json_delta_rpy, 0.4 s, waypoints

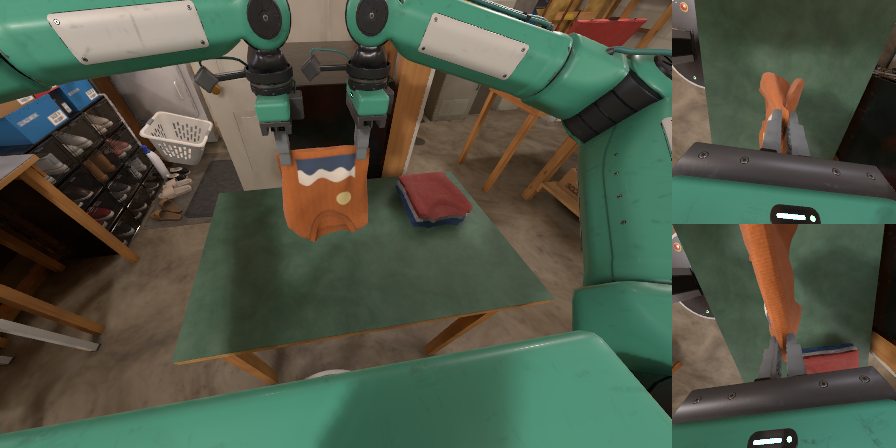R 534 -120 306, -1 1 -100, 100 -1 -1, 8. L 536 31 306, 0 0 -100, 100 -2 0, 7. Base. Head -9 49. Camera 133 -9 554, 65 -10 -75, -15 -99 0

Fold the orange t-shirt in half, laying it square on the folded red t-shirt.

{"right": {"position": {"x": -0.3, "y": -0.8, "z": 0.1}, "rotation": {"roll": 0.2, "pitch": 0.0, "yaw": 0.1}, "grip": 0.06}, "left": {"position": {"x": -0.2, "y": -0.8, "z": 0.2}, "rotation": {"roll": 0.2, "pitch": 0.0, "yaw": 0.0}}, "base": {"forward": 5.8, "left": -106.5, "turn_left": 0.0}, "head": {"pan": -0.1, "tilt": 0.0}}
